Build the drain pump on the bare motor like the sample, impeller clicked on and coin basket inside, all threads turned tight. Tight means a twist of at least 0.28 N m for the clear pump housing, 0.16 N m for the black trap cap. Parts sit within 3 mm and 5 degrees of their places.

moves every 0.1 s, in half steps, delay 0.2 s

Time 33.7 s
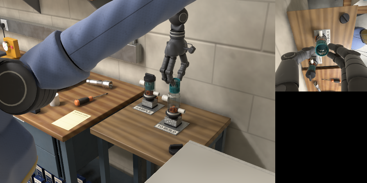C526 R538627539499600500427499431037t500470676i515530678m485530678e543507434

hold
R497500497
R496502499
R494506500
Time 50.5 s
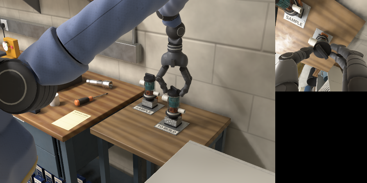C526 R537640539500600500594500466050t500465676i515538678m485538678e537499443

R497496497501606498500e529542491
R495496496501606498500
R495496496500606500500
R495496496500604500500
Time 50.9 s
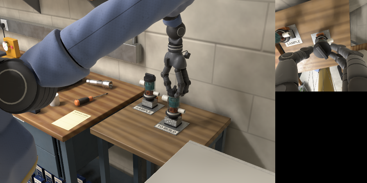C526 R537640540500600500547500412050t500465676i515538678m485538678e542505440

R494496498500604500500
R494494498500604500500
R495494496500602500500
R493496496500602500500e520536496
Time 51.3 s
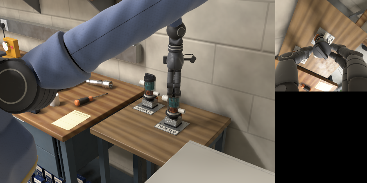C526 R538640540500600500474500403050t500464676i515537678m485537678e546511438

R493496496500600500500
R494496498500600500500
R494494498500600500500t500517496i500491498m500490498
R494494498502600501500
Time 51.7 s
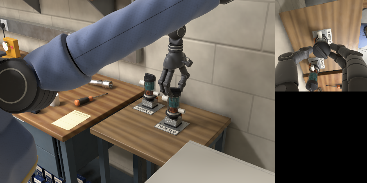C526 R538640539500600500412500453050t500463676i515536678m485536678e549518437

R494496498502600501500
R494494498500600500500e514530499
R493494499500600500500
R494496500502600501500
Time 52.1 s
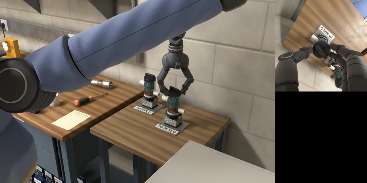C526 R538640539500600500403500522050t500463676i515536678m485536678e552523436

R496494499502600501500
R496494499500600500500
R494496500500600500500
R494494500502600501500
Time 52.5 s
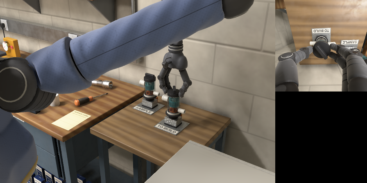C526 R538641539500600500435500576050t500463676i515536678m485536678e553526435

R496494499502600501500e511528496
R496494499502602501500
R494494500501600498500
R494494500501598498500
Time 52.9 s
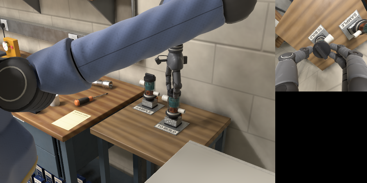C526 R537641539500600500501500600050t500463676i515536678m485536678e554529435

R494496500500586500500e499498502
R496496499502568501500t500514497i500491499m500490498e490476502
R497494500501540498500t500506499i500496499m500496499e486466504
R496494499501512498500t500499500i500500499m500501500e489472504
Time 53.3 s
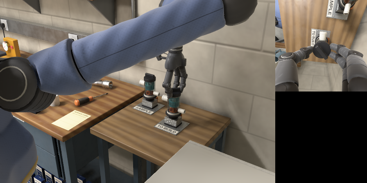C526 R537641539500600499562501579050t500464676i515536678m485537678e555530435

R496496499500488500500t500498500i500501500m500501500e488472505
R498496499500470500500t500497500i500502500m500502500
R498496499500444500500t500496500i500503500m500503500
R497496497500418500500t500494500i500504500m500505500
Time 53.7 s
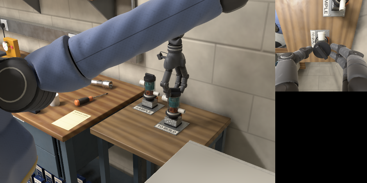C526 R537641539500600500566500575054t500462677i515538678m485539678e551523436

R497496497500404500500m500503500
R498498499500400500500t500498500
R500498497500402500500
R498496499500402500500
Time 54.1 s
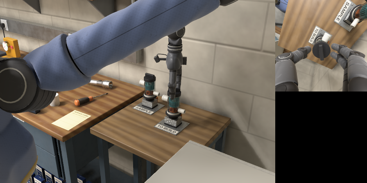C526 R537641539500600500513500599064t500456677i515542678m485543678e549519437

R497496497500400500500
R498496499500400500500
R498496499500400500500
R497496500500400500500e481472513
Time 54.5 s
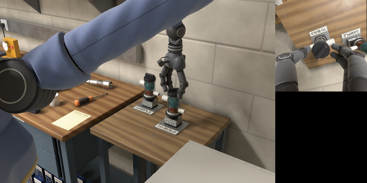C526 R537641539500600500445500583064t500456677i515542678m485543678e547514438

R497496500500402500500
R498496499500402500500
R498496499500406500500e496494507
R497498497500406500500
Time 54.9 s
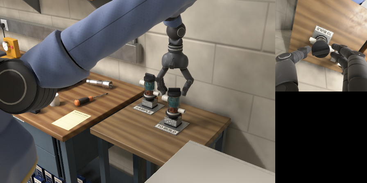C526 R537640539500600500403500526064t500456677i515542678m485543678e543507440

R496498499500402500500
R496496499500398500500
R496496499500396500500
R497496500500396500500
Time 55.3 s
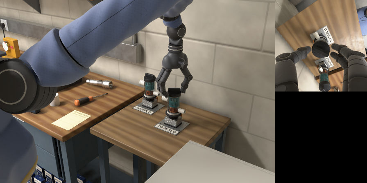C526 R537641539500600500414500449064t500456677i515542678m485543678e539502442

R497496500500396500500
R496496499502396501500
R497498497502396501500
R497496497501396498500
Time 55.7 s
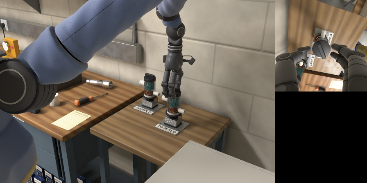C526 R537641540500600499463499407064t500456677i515542678m485543678e535497445

R496496499501396498500
R496496499500396500500
R497498497500396500500
R497498497500396500500
